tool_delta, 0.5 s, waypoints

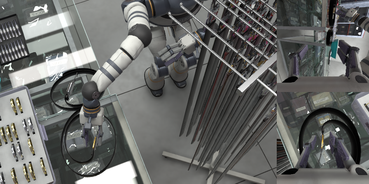R -199 1492 467, -5 85 -53, -100 0 10, 40. L 90 1504 826, -84 31 -46, -27 -95 -15, 91. Camera 1559, -1 91 41, 100 1 0

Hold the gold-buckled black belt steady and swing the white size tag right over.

R526502410500500499540 L500500500
